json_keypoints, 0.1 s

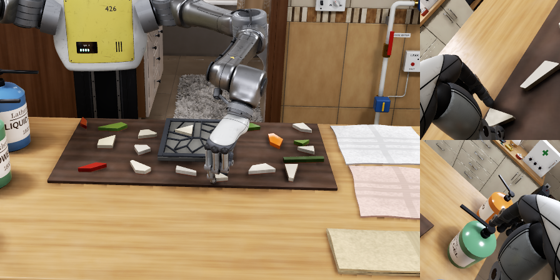R 614 -239 321, 0 0 -100, 100 0 0, 104, tips 9 -10 133, 25 112 135, 7 113 135, -11 113 131. L 830 291 25, 0 -1 -100, -77 64 0, 18, tips 15 -27 134, 16 -75 136, 7 -47 80, -11 -43 71. Base. Camera 2103 89 733, -89 13 -43, 13 99 1
{"right": {"points": [614.2, -238.9, 441.3, 552.1, -239.0, 321.4, 675.8, -238.9, 321.2], "thumb": [8.8, -10.0, 133.1], "index": [24.9, 112.2, 134.9], "middle": [6.5, 112.7, 135.3], "ring": [-11.4, 113.1, 131.3]}, "left": {"points": [829.7, 292.1, 145.4, 814.8, 303.7, 25.4, 844.5, 279.3, 25.5], "thumb": [14.6, -26.5, 134.1], "index": [16.2, -75.0, 135.7], "middle": [7.0, -47.4, 79.8], "ring": [-10.7, -43.2, 71.2]}, "base": [0.0, 0.0, 0.000]}

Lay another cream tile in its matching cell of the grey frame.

{"right": {"points": [614.3, -238.8, 441.3, 552.2, -238.8, 321.4, 675.9, -238.8, 321.1]}, "left": {"points": [829.8, 292.4, 144.7, 817.3, 302.0, 24.7, 841.9, 281.7, 24.7], "thumb": [15.6, -30.5, 134.1], "index": [16.3, -69.7, 134.8], "middle": [6.9, -47.5, 80.1], "ring": [-10.7, -43.1, 71.2]}, "base": [0.1, 0.1, 0.000]}
